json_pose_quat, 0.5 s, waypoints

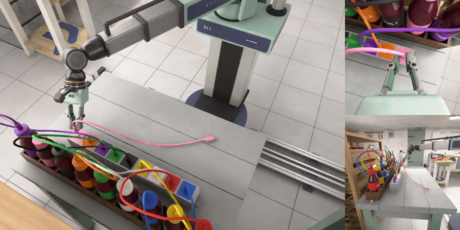R 811 -265 912, 54 18 -82, 32 -95 0, 15. Base. Camera 1108 287 1666, -52 -29 -80, -48 88 -1
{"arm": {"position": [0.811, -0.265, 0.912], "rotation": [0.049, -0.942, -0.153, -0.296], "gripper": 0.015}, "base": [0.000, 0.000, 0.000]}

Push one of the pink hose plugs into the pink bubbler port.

{"arm": {"position": [0.813, -0.265, 0.910], "rotation": [0.050, -0.941, -0.153, -0.299], "gripper": 0.000}}
